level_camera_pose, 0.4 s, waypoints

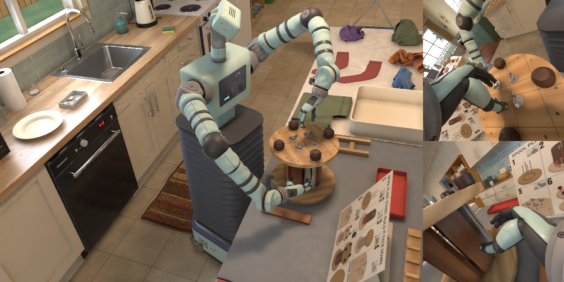R 233 1109 1157, 30 28 91, 95 0 -31, 48, tips 12 9 104, 17 70 106, 3 70 105. L 290 934 1307, 2 100 -1, 78 -1 62, 49, tips 13 -8 105, 18 -70 105, 4 -70 106. Base. Camera 1234, -7 60 80, 99 11 0
R558777539530528591595500469048t500500500i500500500m500500500 L572734577502600499578499562049t500500500i500500500m500500500 B500500500

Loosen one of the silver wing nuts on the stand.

R558777539530528591595500469049 L571734576502600499579499562049i500499500 B500501500
